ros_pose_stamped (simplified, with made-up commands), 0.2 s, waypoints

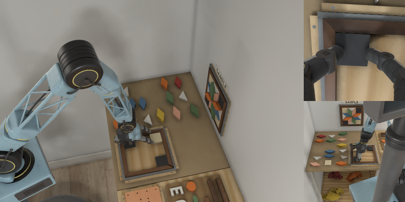R 566 15 42, 7 23 -97, 95 -33 0, 32, tips 0 -29 176, 30 108 169, 0 27 178, -30 108 170. Base. Camera 255 -829 1376, 31 58 -76, 86 -51 -4
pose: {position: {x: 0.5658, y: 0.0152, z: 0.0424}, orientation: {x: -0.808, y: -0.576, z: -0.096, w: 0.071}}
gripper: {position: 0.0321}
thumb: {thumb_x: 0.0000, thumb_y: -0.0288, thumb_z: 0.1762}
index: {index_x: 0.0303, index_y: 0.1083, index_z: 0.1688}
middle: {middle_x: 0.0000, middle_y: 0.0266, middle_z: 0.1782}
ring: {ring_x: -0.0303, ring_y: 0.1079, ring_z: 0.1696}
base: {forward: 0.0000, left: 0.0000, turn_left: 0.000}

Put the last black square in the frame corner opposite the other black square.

pose: {position: {x: 0.5658, y: 0.0152, z: 0.0426}, orientation: {x: -0.808, y: -0.576, z: -0.097, w: 0.071}}
gripper: {position: 0.0293}
thumb: {thumb_x: 0.0000, thumb_y: -0.0288, thumb_z: 0.1752}
index: {index_x: 0.0303, index_y: 0.1153, index_z: 0.1637}
middle: {middle_x: 0.0000, middle_y: 0.0256, middle_z: 0.1772}
ring: {ring_x: -0.0303, ring_y: 0.1159, ring_z: 0.1646}
